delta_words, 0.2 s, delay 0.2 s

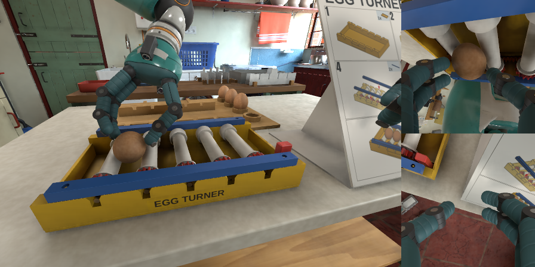R 214 47 173, -9 92 39, 81 -16 57, 32, tips 0 -25 145, 12 24 147, -12 24 146. L -99 98 220, -22 73 -65, 98 16 -15, 43, tips 0 31 146, 12 -30 147, -12 -29 147. Base. Head 22 25. Camera 170, 0 42 91, 100 0 0

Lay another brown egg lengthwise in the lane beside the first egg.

R right 0 open 1t500500500i500500499m500500500 L right 21 up 25 away 30 tipaway 11 cw 11 tipright 1 open 1t500500500i500500500m500500500 B500500500
